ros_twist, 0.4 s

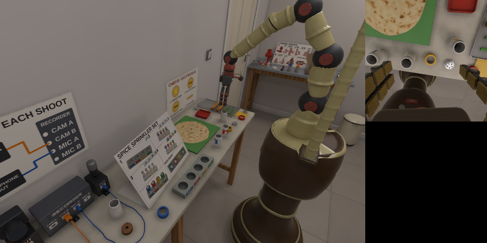R 503 -26 1096, -1 0 -100, 22 -98 0, 125. Base. Camera 79 1107 1695, 47 -70 -55, -83 -56 1

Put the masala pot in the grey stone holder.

twist: {linear: {x: 0.028, y: -0.092, z: -0.085}, angular: {x: 0.00, y: -0.02, z: 1.63}}
gripper: {position: 0.077}
cmd_vel: {linear: {x: 0.000, y: 0.000}, angular: {z: 0.000}}
